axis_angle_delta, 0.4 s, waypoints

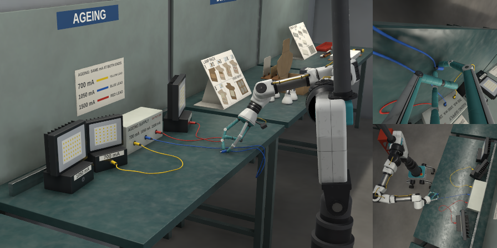R 440 -482 8, 43 46 -78, 53 57 63, 47, tips 0 53 154, 15 9 200, -16 9 200. Base. Camera 127 1679 811, 22 -93 -30, -97 -23 1

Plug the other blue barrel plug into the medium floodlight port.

position: 0.0 0.0 -0.2; rotation: -0.96 -0.27 0.02 0.1; gripper: 3.8; thumb: 0.0 -0.1 0.0; index: -1.0 -0.6 0.0; middle: 1.0 -0.6 0.0
base: 0.0 0.0 0.0
